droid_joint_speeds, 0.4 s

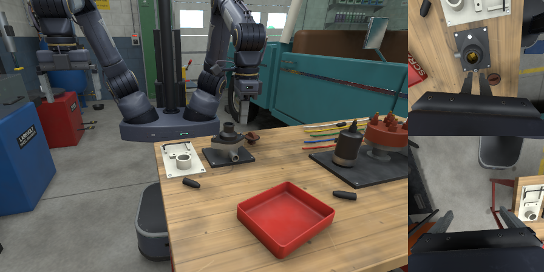R joints -18 14 -13 88 -17 80 0, 445 -242 1037, 0 0 -100, -16 99 0, 110. L joints -34 27 -40 91 -3 67 83, 477 233 963, 0 0 -100, -100 9 0, 15. Torso joints 447. Base. Camera 1081 47 1187, -91 10 -41, 11 99 0

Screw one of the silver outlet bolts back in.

[0.00, 0.00, 0.00, 0.00, 0.00, 0.00, 0.00, 0.00, -0.09, 0.11, -0.19, 0.05, 0.16, -0.09, 0.84, 0.86, 0.000, 0.000, 0.000, 0.000]
